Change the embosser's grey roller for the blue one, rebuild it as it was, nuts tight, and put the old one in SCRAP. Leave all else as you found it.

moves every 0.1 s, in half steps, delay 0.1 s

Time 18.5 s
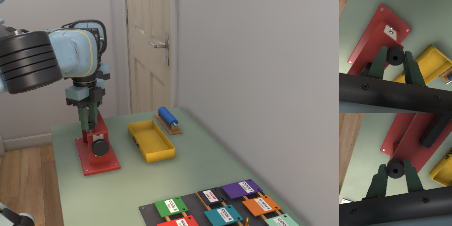C525 R443612470500600499545500589029e438543394 L439613511500600500571499570029e417569583

hold
hold
R499500498500452500500e501504494 L500500500500452500500
R499498498500404500500 L500500500500404500500
R499498498500384500500 L500498500500386500500e500492500
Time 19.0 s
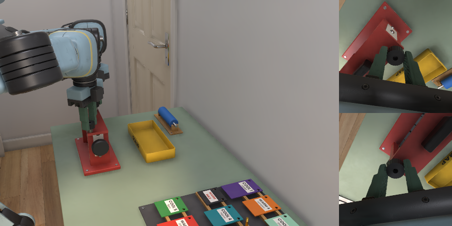C525 R443612470500600500523500597029e438544394 L439613510500600501553499585029e417569583

R500498500500384500500 L500498500500386500500
R500498500500382500500e505516496 L500498500500384500500e500492500
R500500500500384500500 L500498500500384500500
R499500498500386500500 L500498500500384500500e498490504
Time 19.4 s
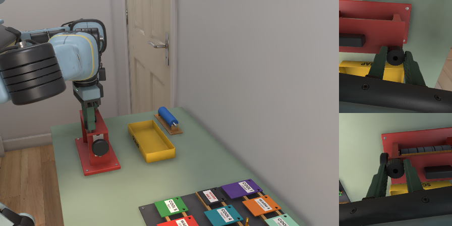C525 R443612470500600499442501581029e440548394 L439613510500600501472499596029e417568583

R499500498500384500500 L500498500500384500500
R500500500500384500500 L500498500500384500500
R500500500500384500500e503512498 L501498502499384498500e498494501
R500500500500386500500 L500498503499386498500
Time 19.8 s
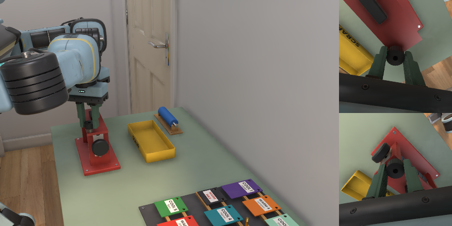C525 R443612470500600499400500500029e441553393 L439613510500600501405500532029e417566583

R500500500500384500500 L500498503500384500500e496488505
R499500498500384500500 L498498501500384500500
R499500498500384500500 L498498501500384500500
R499500498500384500500e500510497 L498498501500384500500e498490501
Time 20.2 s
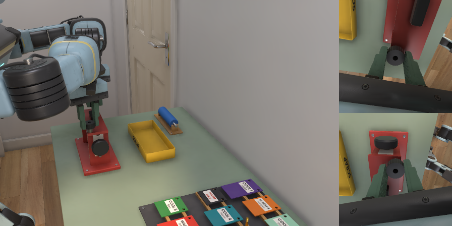C525 R443612470500600499427500432029e441555393 L439613510500600501409500459029e416565583

R499500498500382500500 L498498501500382500500
R499500498500384500500 L498498501500384500500
R499500498500384500500 L498498501500384500500e498490501
R499500498500384500500 L498498501500386500500
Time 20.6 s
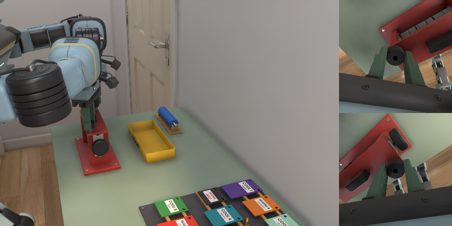C525 R443612470500600499503499400029e442558393 L439612510500600501471501404029e416564583

R499500498500382500500 L498498501500384500500
R499500498500390500500e502506499 L498498501499390498500e495490504
R499500498500418500500 L498498501499418498500
R499500498500452500512 L497500500500450500512
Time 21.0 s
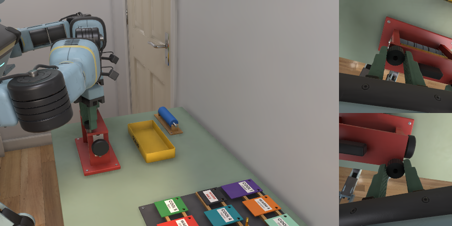C525 R443612470500600500578499438029e442560393 L439612510500600501554500416029e416561583

L497500500500480500500
R499500498500508500500 L497500500500508500500
R500500500500552500500 L500498500500552500500
R501500502500592500500 L500500500500592500500e500502500
